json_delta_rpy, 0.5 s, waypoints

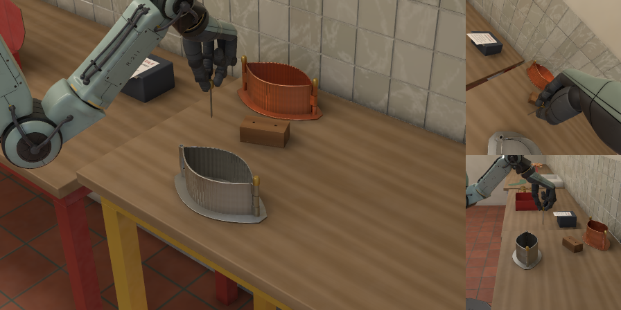R 541 61 204, 2 -2 -100, 81 58 0, 4, tips 19 43 149, 31 64 150, 8 69 150, -13 48 72. Camera 45 -1173 928, 33 76 -56, 91 -42 -3

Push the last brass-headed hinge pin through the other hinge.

{"arm": {"position": {"x": -66.3, "y": -8.5, "z": 3.1}, "rotation": {"roll": -0.5, "pitch": 0.4, "yaw": 0.0}, "grip": 0.00, "thumb": {"thumb_x": 1.0, "thumb_y": 4.8, "thumb_z": -1.6}, "index": {"index_x": -0.7, "index_y": -2.8, "index_z": -1.0}, "middle": {"middle_x": -0.2, "middle_y": -2.3, "middle_z": -0.9}, "ring": {"ring_x": 0.0, "ring_y": -0.1, "ring_z": 0.0}}}
